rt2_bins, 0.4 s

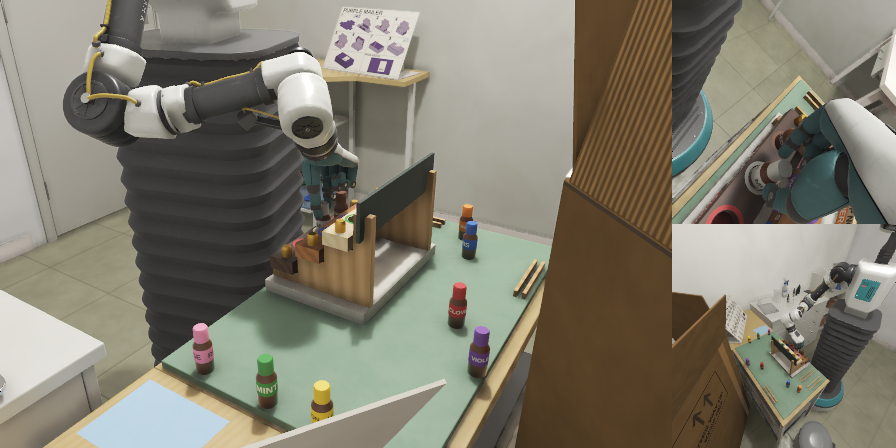R 305 -243 118, 0 0 -100, 3 100 0, 16, tips 15 25 124, 15 69 125, 6 44 68, -10 40 61, -22 39 55. Base. Camera 586 -1083 513, -27 86 -43, 96 29 0

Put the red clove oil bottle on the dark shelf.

0 136 123 173 128 128 105 213 128 128 128 128 128 128 128 128 128 128 128 130 128 128 130 128 128 128
